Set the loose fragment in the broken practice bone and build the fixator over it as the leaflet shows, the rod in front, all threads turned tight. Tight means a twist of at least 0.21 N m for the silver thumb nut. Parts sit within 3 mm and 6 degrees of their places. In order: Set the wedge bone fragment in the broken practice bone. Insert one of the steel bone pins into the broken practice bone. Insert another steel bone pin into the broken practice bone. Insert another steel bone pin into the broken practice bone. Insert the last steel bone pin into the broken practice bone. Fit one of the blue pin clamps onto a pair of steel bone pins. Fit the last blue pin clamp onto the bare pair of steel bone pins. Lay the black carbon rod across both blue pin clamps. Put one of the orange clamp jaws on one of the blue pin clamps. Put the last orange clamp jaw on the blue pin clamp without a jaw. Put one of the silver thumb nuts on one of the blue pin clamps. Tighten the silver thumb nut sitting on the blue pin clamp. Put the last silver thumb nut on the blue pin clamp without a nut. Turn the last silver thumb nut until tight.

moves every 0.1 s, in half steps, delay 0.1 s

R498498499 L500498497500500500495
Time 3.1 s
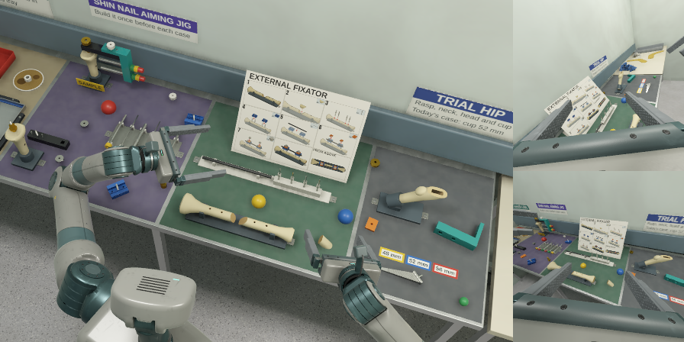C556 R566810412491554584599517500128e623829317 L491805471588528538535517408128e383851467

R509508495498500499500 L508508496497502503500
R526522490498502496500 L524522494496504507483
R552542484497502495500 L547544487493508515500
R579560477495504493500 L572566482491512524487
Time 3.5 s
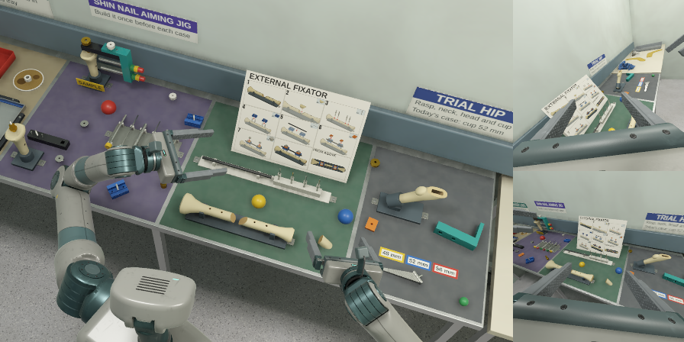C556 R569812412492555583599516499128e623830315 L493807471588531536533516407109e384851468

R595576473492506491500 L589580478489516529500
R602582471493506489500 L596588476486516533487
R602584471492506488500 L596590476488518534500
R602584471492506488500 L596592476488518534486
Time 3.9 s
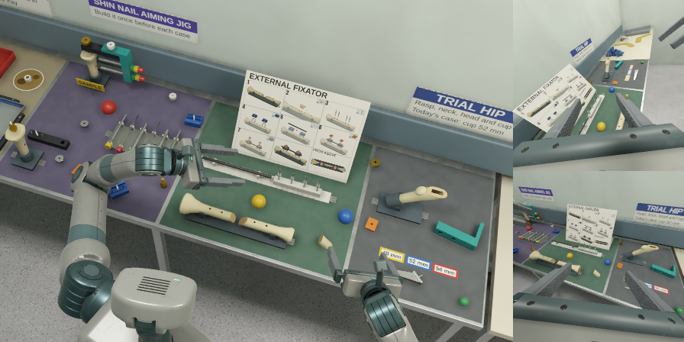C556 R586826407497558581599510496128e622836296 L509822468583549525521514403083e398852472

R602582471492506488500 L596592476489518535500
R601580472492506488500 L594592477491516536487
R589572475492506491500 L594590477492516535500
R572558479494506492500 L592592477492516535492
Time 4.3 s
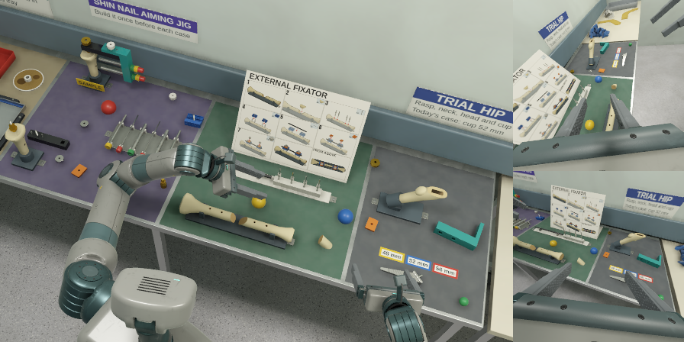C556 R604841403504563578600503493128e618836277 L526839464573568513508510401056e417852473

R546536486 L590592479495518535500
R522516492 L589590480495518535500
L589588480497518534500
L589588480497516534500
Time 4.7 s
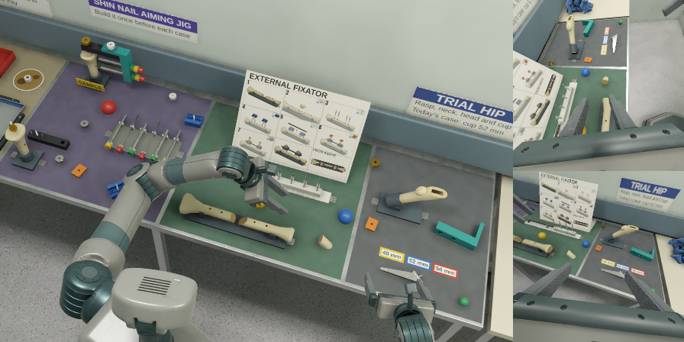C556 R612847400507564576600500490128e616833270 L543855460557582503495507400048e436851472

R496498499 L589586480499516536500
L589586480499516536500e624482460
L589586483502518535500e626478451
L589586483503518534500e628474443
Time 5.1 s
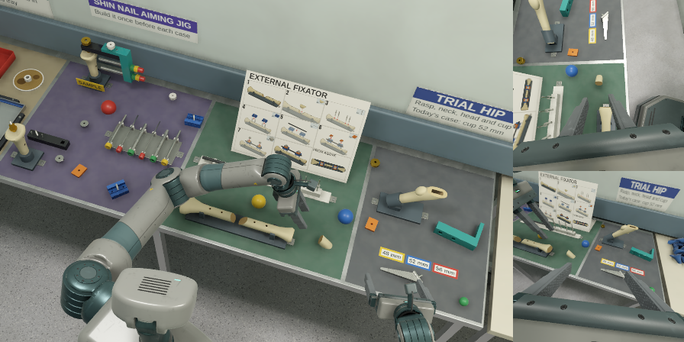C556 R612848400507564576600500490128e616833269 L560872457537593496483503401048e457848467

L582578485504516532500
L573568488505514528500
L555550491505510519500
L536532494503506513500
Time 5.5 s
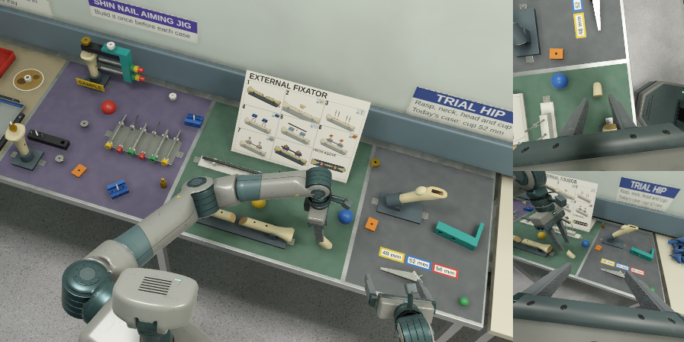C556 R612848400507564576600500490128e616833269 L575886454517599495473500404048e479843457

L517516498
L506506499502500501500
hold
hold
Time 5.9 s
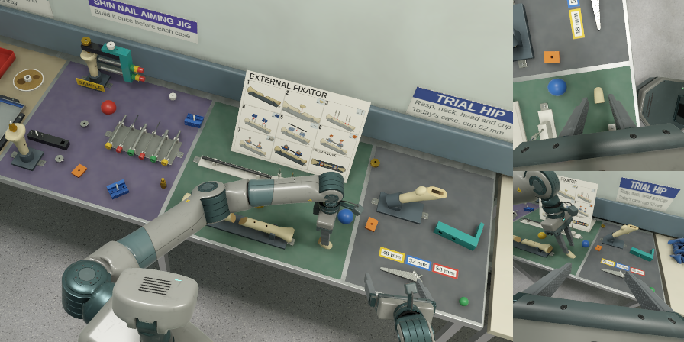C556 R612847400507564576600500490128e616833270 L578889453512599496471500404048e486840451

hold
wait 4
R496496499 L496496499
R493496499
L496496499
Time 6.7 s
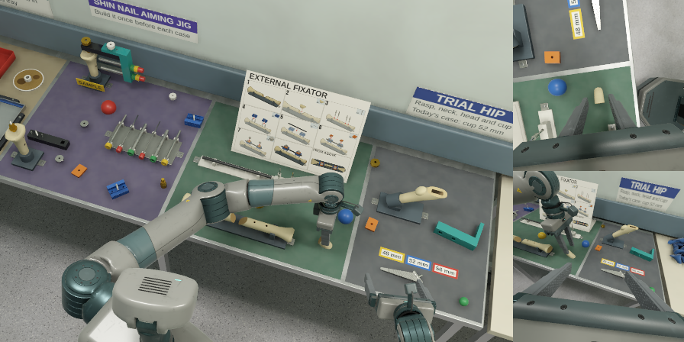C556 R612847400507564576600500490128e616833270 L578889453513599496471500404048e486840451

R496496499
hold
hold
L498506499
L498518499
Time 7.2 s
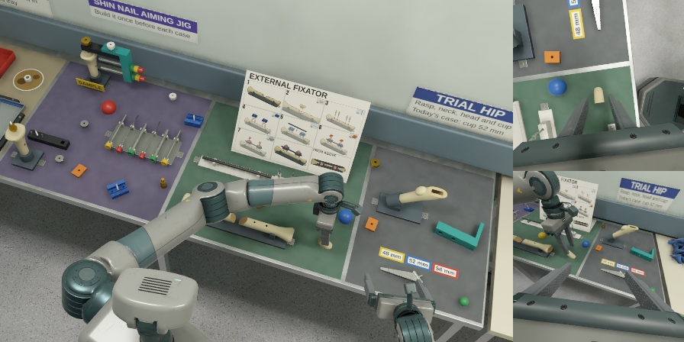C556 R612847400507564576600500490128e616833270 L578889453513599496471500404048e486840452

L497536497
L497548497
L497550500
L497542500
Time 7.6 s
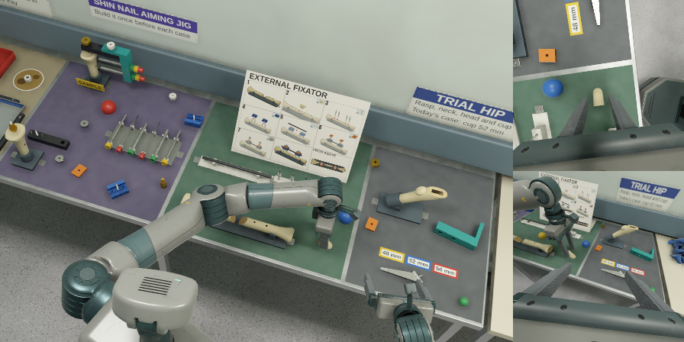C556 R612847400507564576600500490128e616833270 L578896453512599496471500404048e486843451

L498528499
L497518497500502500500
hold
hold
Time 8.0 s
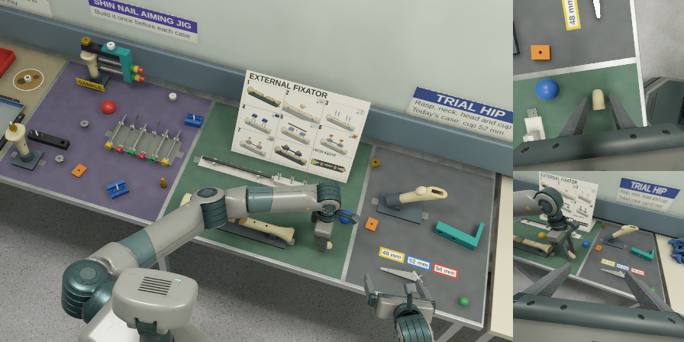C556 R612847400507564576600500490128e616833270 L578901453512599496471500404048e485846450

hold
L498498499500500500460
L497498500500500500460
L497498500500500500463
hold
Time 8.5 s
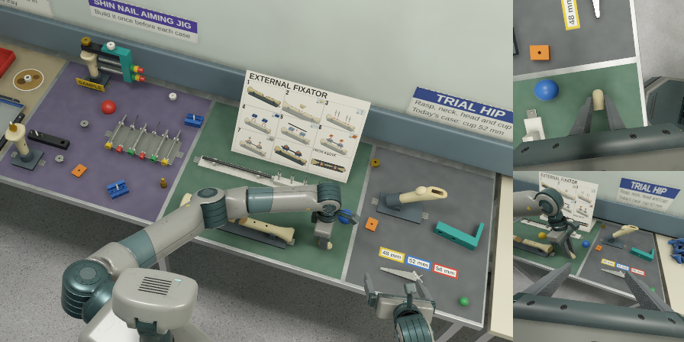C556 R612847400507564576600500490128e616833270 L578901453512599496470500404027e486846450

L497496500
L497484500
L498468499
L498448499
L497436497e509474502
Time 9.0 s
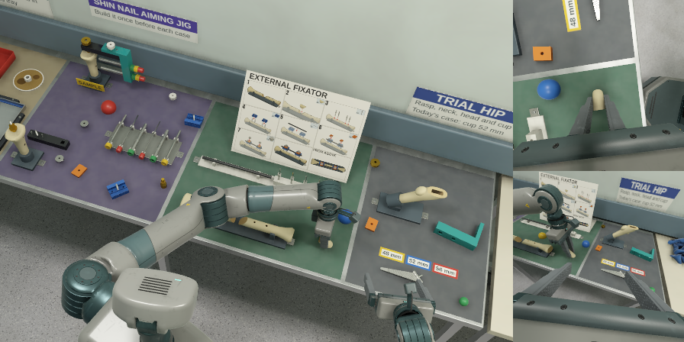C556 R612847400507564576600500490128e616833270 L578898453512599496471500404027e486845450

L496436499
L497448497
L497470500
L498486499
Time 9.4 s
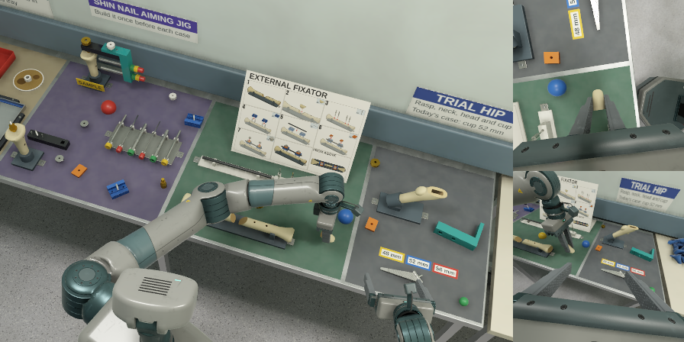C556 R612847400507564576600500490128e616833270 L578888453512599496470500404027e487840451

hold
hold
hold
L482482503499500492500
L464466506496500483500
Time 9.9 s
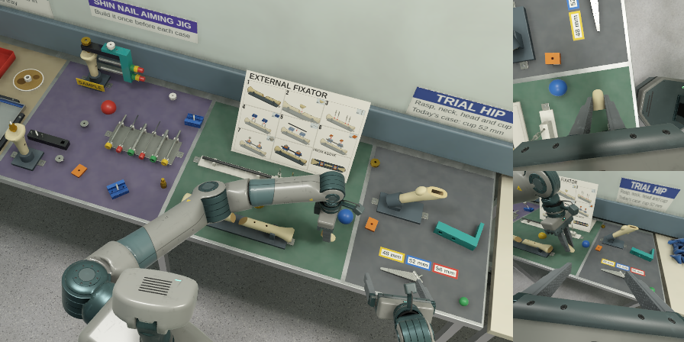C556 R612847400507564576600500490128e616833270 L578888453512599496470500404027e487839451

L434452513490500474500
L412446515487500469500
L392452520487500466500
L384458521488500464500e347564550
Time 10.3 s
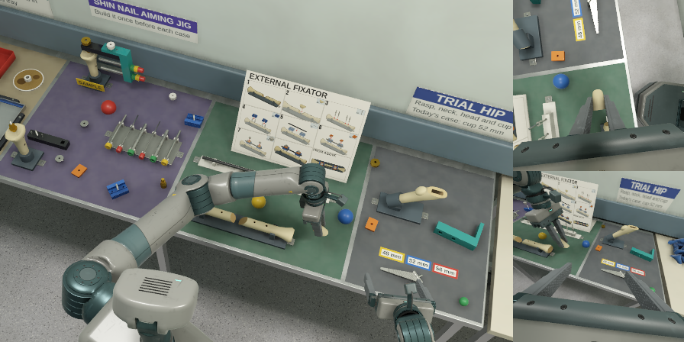C556 R612847400507564576600501490128e616833270 L569881455525596493471501404027e472845461

L377470523488500467500e343566536
L377478523490500468500
L374488523489500470500
L373494525490500468500
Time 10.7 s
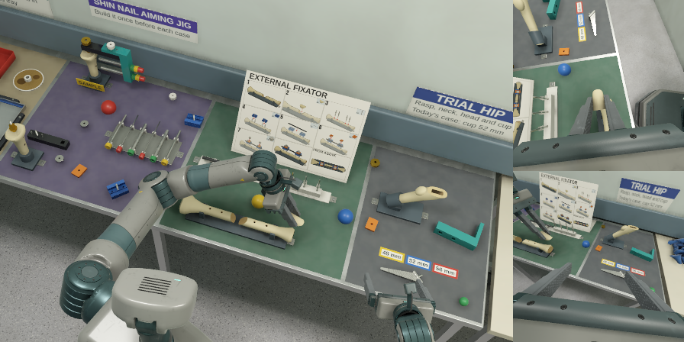C556 R612847400507564576600500490128e616833269 L549875459545588487471501404027e444856468

L373502525488500467500
L376510524490502465500
L383522522488502464500
L392534520488500464500e341556435
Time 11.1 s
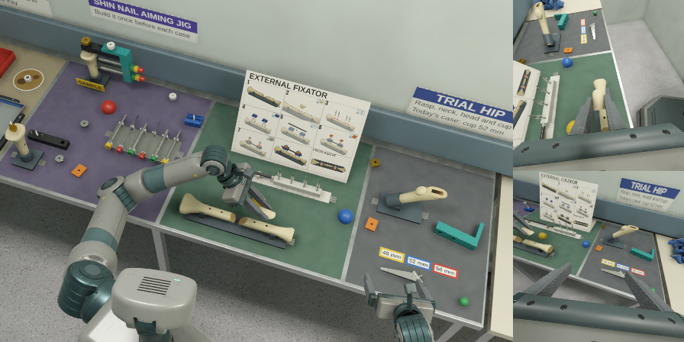C556 R612847400507564576600500490128e616833269 L527875464562576482471501404027e412866467

L415542515491500470500
L440544510494500476500
L468536507496500486500
L486526501
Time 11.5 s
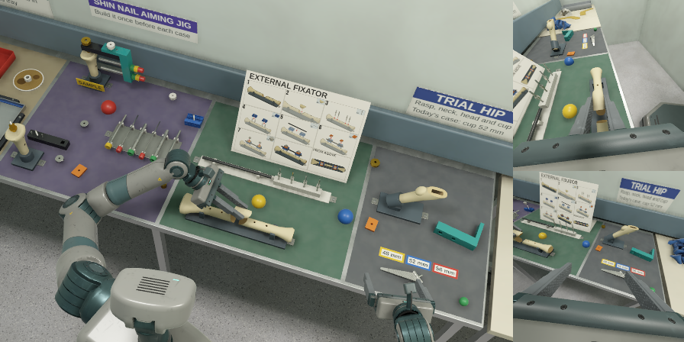C556 R612847400507564576600500490128e616833269 L511882467575562478471501404027e387874456

L496514499
hold
L498500499
hold
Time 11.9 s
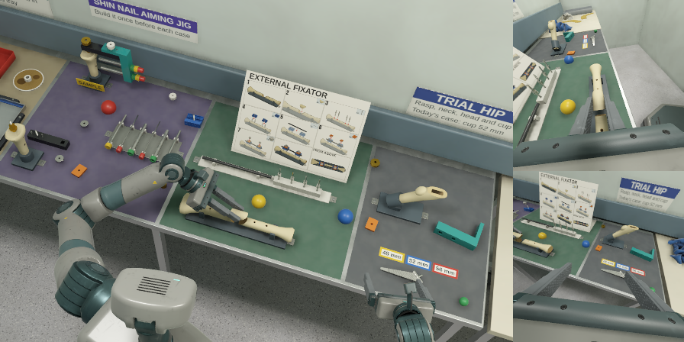C556 R612847400507564576600500490128e616833270 L509885467577560477471500404027e384876453

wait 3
L497502500
L497504500
L497506500500502500500
L498508499
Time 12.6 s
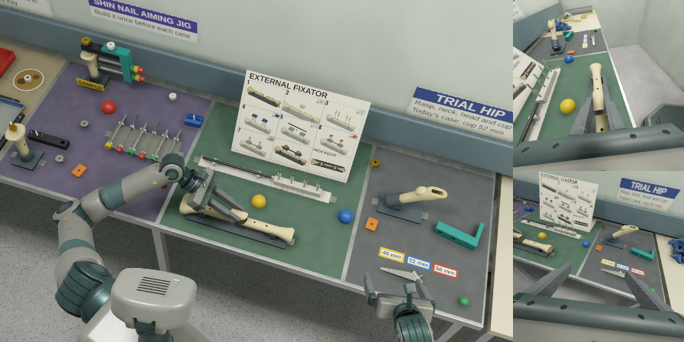C556 R612847400507564576600500490128e616833270 L509886467577560477471500404027e384876453

L498514499
L498522499
L498526499
L498528499
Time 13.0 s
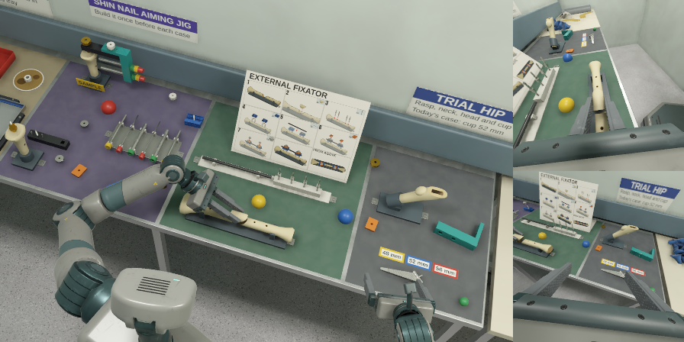C556 R612847400507564576600500490128e616833270 L509890467577560476470500405027e384878452

L498522499
L497514500
hold
hold
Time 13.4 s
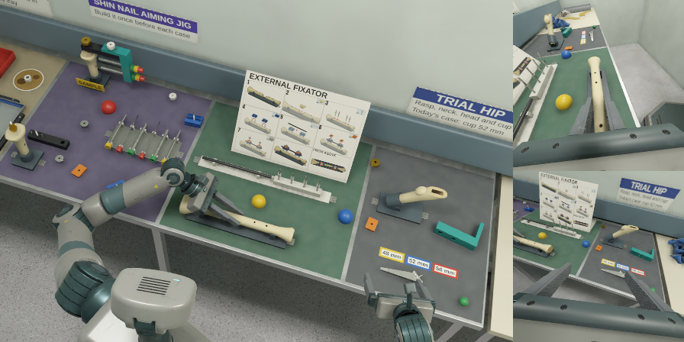C556 R612847400507564576600500490128e616833270 L509893467577560476470500405027e383879451

hold
hold
L498500499500500500515
L498498499
hold
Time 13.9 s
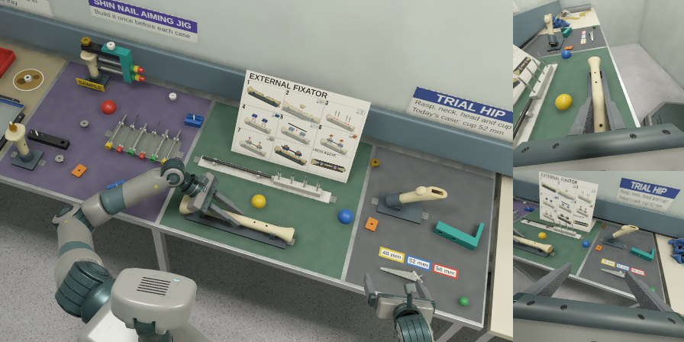C556 R612847400507564576600500490128e616833270 L509893467577560476470500404041e383879451

hold
L497494500
L494488501
L489474501
L482456503
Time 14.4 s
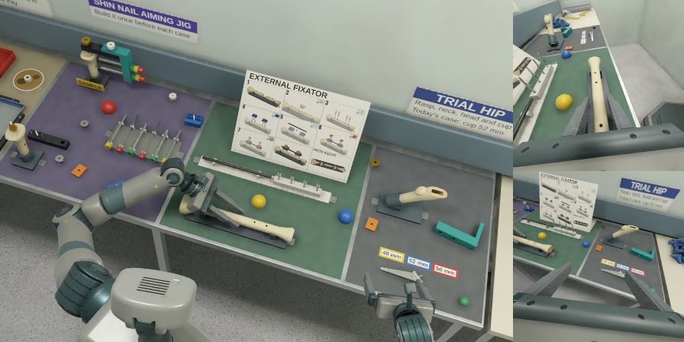C556 R612847400507564576600500490128e616833270 L509892467577560476470500405042e383879451

L478434505
L479416506
L485414503
L492428501500500500500
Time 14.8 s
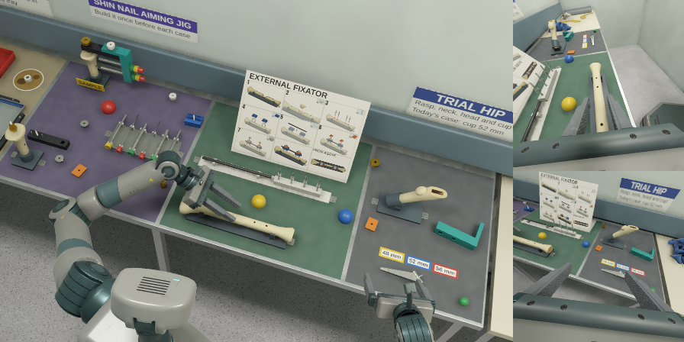C556 R612847400507564576600500490128e616833270 L506882468577560476470500404042e381874454

L496452499
hold
L498490499
hold
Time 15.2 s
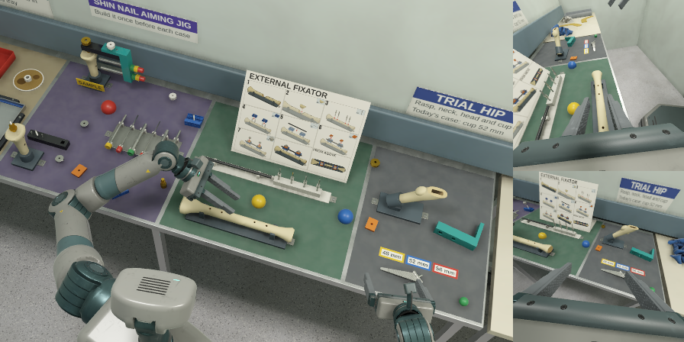C556 R612847400507564576600500490128e616833270 L505873469577560477471500404042e382869457

L498498499
hold
B500504503
B500514513
B499529527
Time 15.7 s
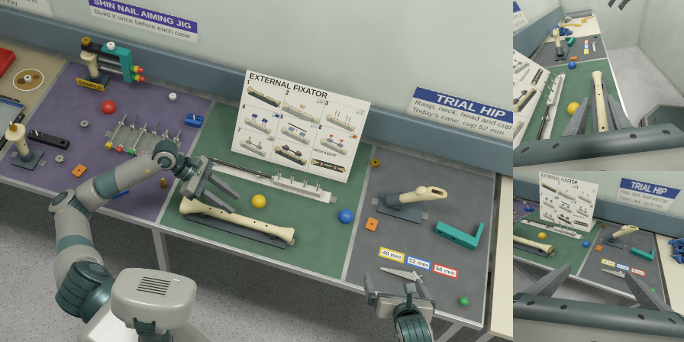C556 R611847402507564577600501491128e615833273 L504872469577560477471500404042e378869458

B497543539
B496553548
B496558553
B496558554
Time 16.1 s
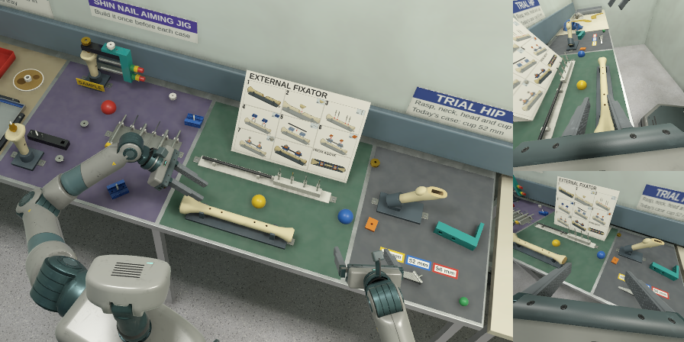C556 R588847425498564577600501501128e606834296 L474873482579560485481500402042e352869456

B497553550
B497544542
B498532531
B499517517
